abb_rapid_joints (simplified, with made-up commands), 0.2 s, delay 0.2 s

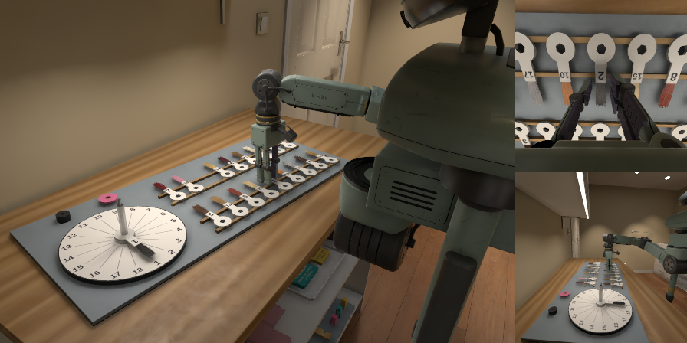R joints 92 104 -79 110 -71 99 -150, 577 -253 36, -7 0 -100, 15 99 -1, 30. Torso joints 575. Base. Camera 120 564 518, 46 -76 -45, -85 -53 3
MoveAbsJ [92.0,104.2,-78.8,110.5,-71.1,99.1,-150.4], v10, fine, tool0;
g_MoveTo 30.3;
Set_torso [575.1];
Set_base [0.0,0.0,0.0];

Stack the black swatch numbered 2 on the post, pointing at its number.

MoveAbsJ [92.1,103.8,-78.9,110.4,-71.2,98.9,-150.6], v10, fine, tool0;
g_MoveTo 17.3;
Set_base [0.1,0.0,0.0];
